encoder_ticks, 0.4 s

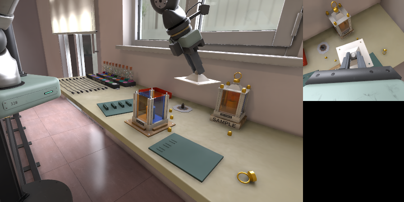R joints -5 37 4 86 25 28 -45, 723 143 983, 48 30 -82, 54 -84 1, 19. Torso joints 498. Base. Camera 715 -400 1052, -23 91 -33, 96 26 5
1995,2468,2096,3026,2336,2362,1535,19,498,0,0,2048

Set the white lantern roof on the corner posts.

2024,2325,2164,3231,2384,2321,1448,0,497,0,0,2048
